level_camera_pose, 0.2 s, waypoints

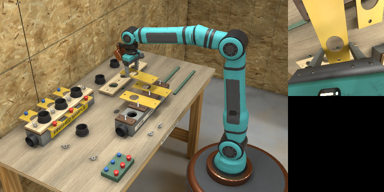R -75 1011 1756, 0 100 0, -57 0 -82, 78. Base. Camera 1157, 0 56 83, 100 1 0
R481753689500600500443500418078 B500500500

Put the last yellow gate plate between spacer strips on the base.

R478753672500600499445499416068
